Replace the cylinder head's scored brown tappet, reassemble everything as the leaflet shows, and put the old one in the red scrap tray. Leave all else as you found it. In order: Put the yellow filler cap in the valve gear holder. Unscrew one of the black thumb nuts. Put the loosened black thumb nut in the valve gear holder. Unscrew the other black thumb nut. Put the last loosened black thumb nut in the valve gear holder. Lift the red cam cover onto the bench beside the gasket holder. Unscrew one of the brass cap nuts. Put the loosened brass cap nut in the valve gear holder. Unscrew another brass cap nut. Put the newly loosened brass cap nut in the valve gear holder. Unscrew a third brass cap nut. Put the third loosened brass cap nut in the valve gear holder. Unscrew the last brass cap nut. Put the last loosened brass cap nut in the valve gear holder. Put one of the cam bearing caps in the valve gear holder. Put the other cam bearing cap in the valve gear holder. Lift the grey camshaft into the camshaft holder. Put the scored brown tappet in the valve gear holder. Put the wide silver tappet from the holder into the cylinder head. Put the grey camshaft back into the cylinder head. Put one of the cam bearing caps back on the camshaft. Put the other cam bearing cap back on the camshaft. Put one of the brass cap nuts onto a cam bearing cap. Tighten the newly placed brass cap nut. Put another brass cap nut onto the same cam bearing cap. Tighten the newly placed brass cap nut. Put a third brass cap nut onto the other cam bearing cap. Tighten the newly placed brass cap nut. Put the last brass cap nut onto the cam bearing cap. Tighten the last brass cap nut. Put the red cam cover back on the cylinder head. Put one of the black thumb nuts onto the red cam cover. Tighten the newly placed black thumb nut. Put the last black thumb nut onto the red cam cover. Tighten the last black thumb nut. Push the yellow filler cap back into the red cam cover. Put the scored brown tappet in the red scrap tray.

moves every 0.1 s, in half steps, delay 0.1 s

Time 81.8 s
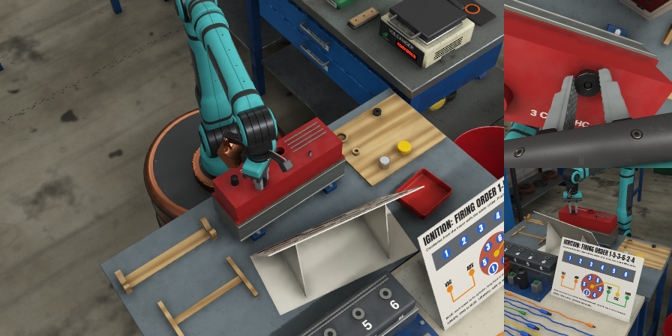C554 R477840479500600500467500405025

R500496504500370500500
R500496504500370500500
R501496504500370500500
R500496504500370500500
R500496503500370500500
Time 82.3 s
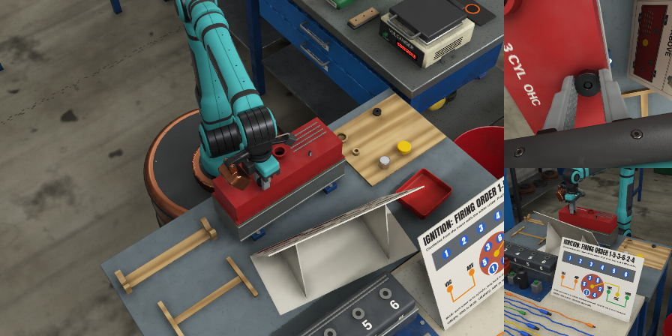C554 R477840479500600500572500431025

R501496504500372500500
R500496504500372500500
R501496504500370500500
R500496504500370500500
R499496504500370500500
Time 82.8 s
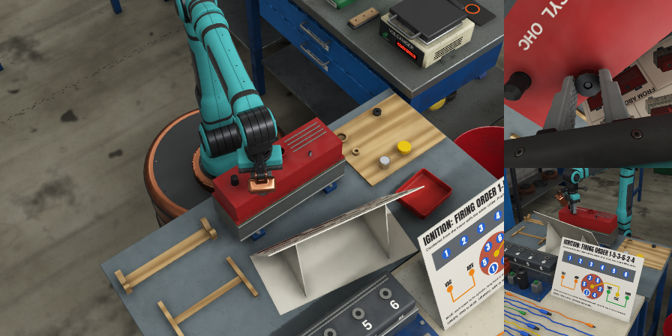C554 R477840479500600500599500516025

R500496504500370500500
R500494504499370502500
R499494504499370501500
R499494503500370500500
R500494504500370500500
